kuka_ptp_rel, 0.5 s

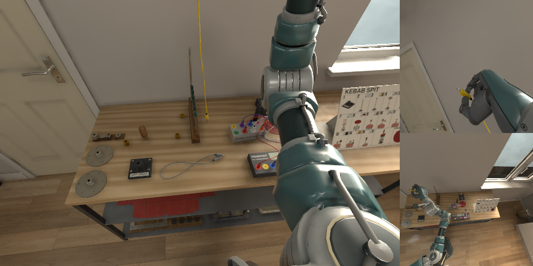R joints 81 40 -3 104 46 -88 70, 554 -265 809, 72 63 -31, 69 -59 42, 1, tips 19 34 106, 19 56 107, 7 46 63, -10 43 56, -22 42 51. Torso joints 782. Base. Camera 122 -43 741, 56 -33 -76, -51 -86 0

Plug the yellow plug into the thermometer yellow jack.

PTP_REL {A1 0.00, A2 0.04, A3 0.06, A4 0.03, A5 0.05, A6 -0.03, A7 0.00}
GRIP(0.0)
SET_base({forward 33.3, left 38.7, turn_left -3.29})
